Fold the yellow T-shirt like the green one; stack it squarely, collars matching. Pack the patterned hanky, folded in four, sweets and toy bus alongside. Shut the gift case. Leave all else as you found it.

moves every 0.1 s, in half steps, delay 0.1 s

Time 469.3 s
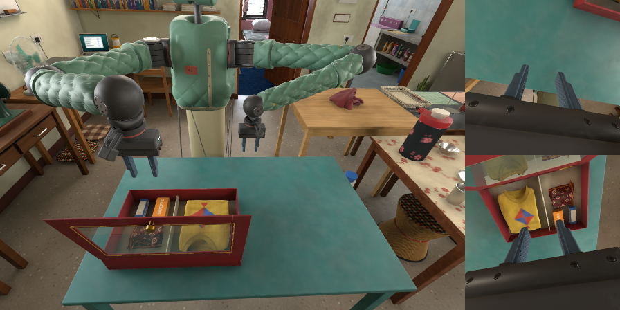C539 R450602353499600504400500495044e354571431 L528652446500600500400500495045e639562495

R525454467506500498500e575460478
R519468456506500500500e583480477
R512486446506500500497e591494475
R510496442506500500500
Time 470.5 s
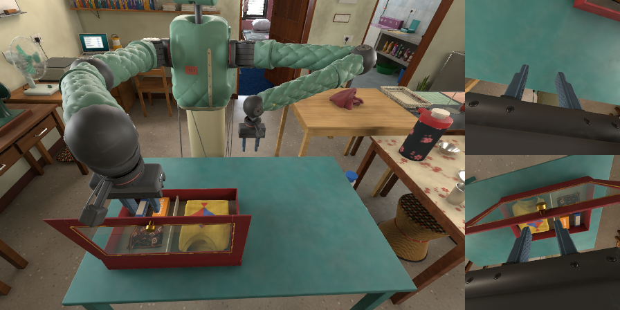C539 R460601321499598518400500495038e400563422 L528652446500600500400500495045e638562494

R497508497
R497498505
hold
hold
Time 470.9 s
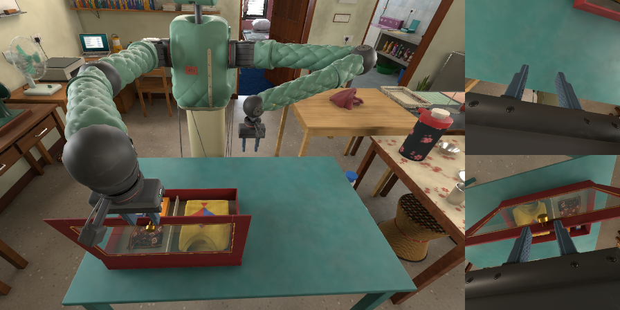C539 R460603319499598519400500495038e401563422 L528653446500600500400500495045e638562494

hold
R498512507
R497526511498500501496
R496536514
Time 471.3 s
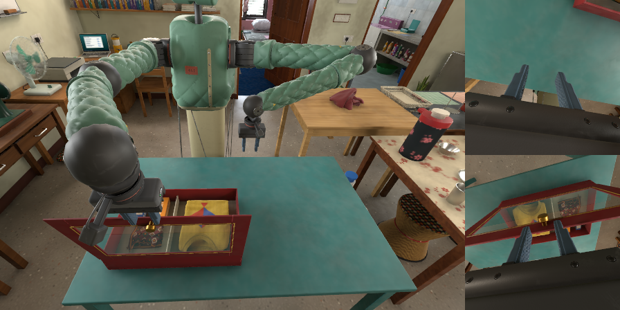C539 R460604319499598518400500495038e401564422 L528653446500600500400500495045e638562494

R496532512500500500494
R497524509
R501516508
R501516508
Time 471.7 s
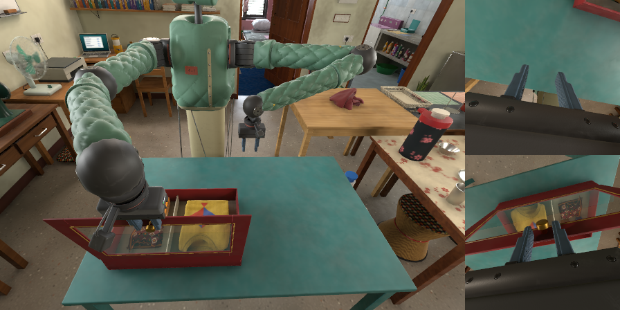C539 R460611321499598518400500495032e397568422 L527653446500600500400500495045e638562494

R498514507
R496508506
hold
hold
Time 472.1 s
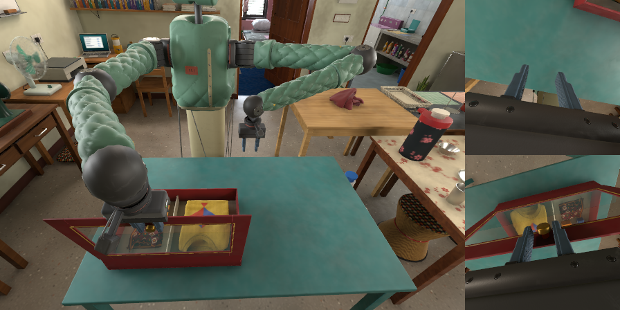C539 R460614321499598518400500495032e396570422 L528653446500600500400500495045e638562494

hold
R497496505500500500495
hold
R497498505
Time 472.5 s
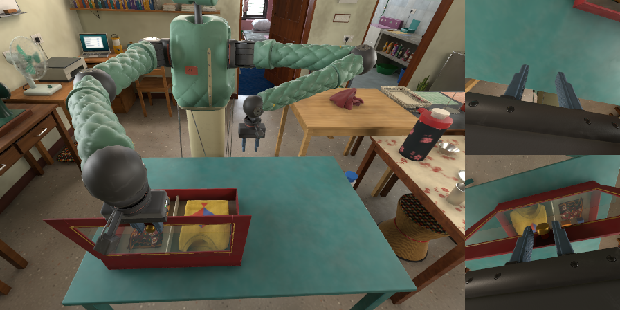C539 R460614321499598518400500495027e396570422 L528653446500600500400500495045e638562494

R497498505500500500495
hold
R499498504500500500495
hold
hold
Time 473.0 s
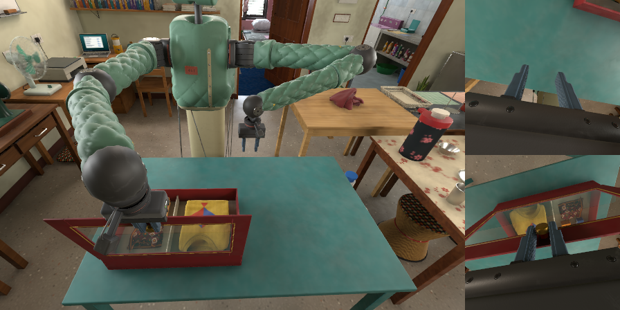C539 R460614321499598518400500495022e396570422 L527653446500600500400500495045e638562494

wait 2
R498496513
R499494521
R498492526
R497492528
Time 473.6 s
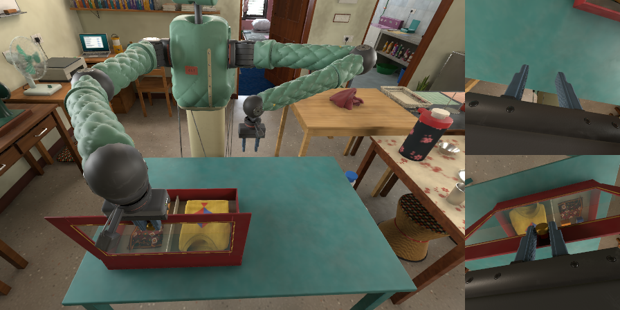C539 R460614323498598518400499495022e393570422 L528653446500600500400500495045e638562494

R499492534
R497492537
R498492539
R497492541502500499500
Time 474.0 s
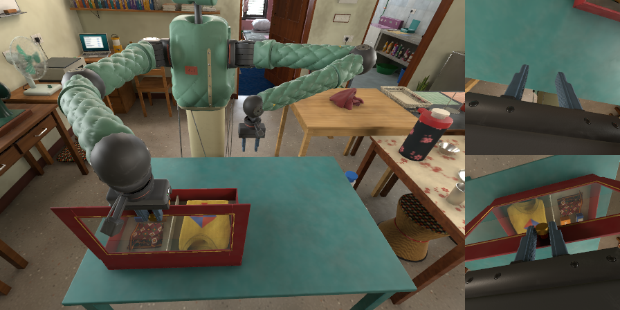C539 R459613330498598518400499495022e383570423 L528653446500600500400500495045e639562495

R498494545504500499500
R496494546
R497496549
R496496552
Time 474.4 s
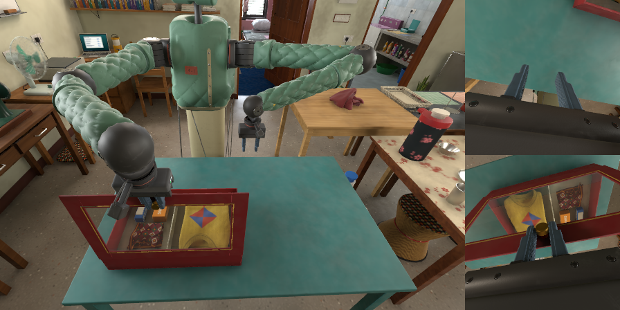C539 R459613337498598519400499495022e377571424 L528653446500600500400500495045e639562495

R497498556
R495500556
R496502558
R496504560
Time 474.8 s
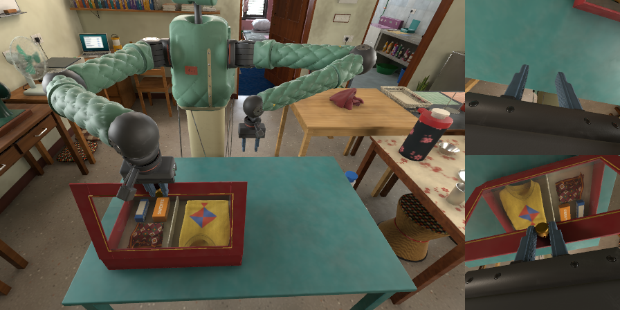C539 R459613348499598519400500495022e368572426 L528653446500600500400500495045e639562495

R496508560
R496506560
R495510561
R495514561498500501500
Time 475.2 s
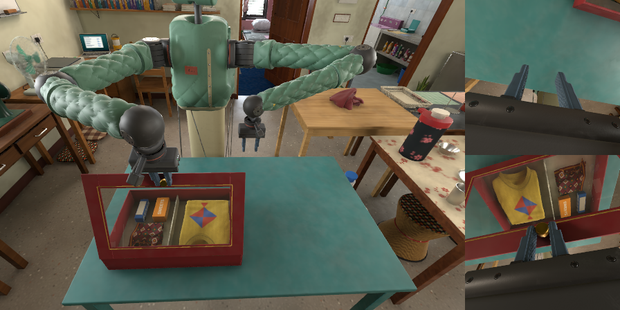C539 R458616360499598519400500495022e359575428 L528653446500600500400500495045e639562495

R495518561
R495522563497498499500
R495526561497498499500e476516510
R494530559497500499500e480516509
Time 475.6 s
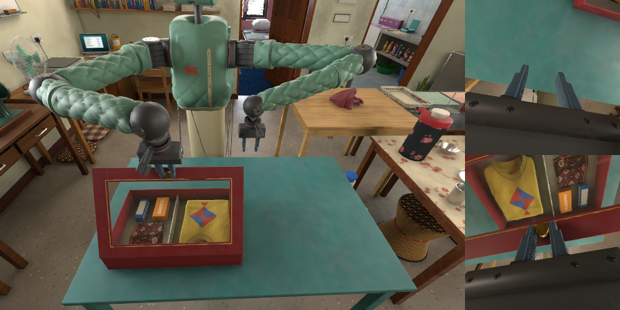C539 R457622373499599516400500495022e349579432 L528653446500600500400500495045e639562495

R495530556498500501500e485522507
R495534556498500501500
R497538554496500501500
R495540550
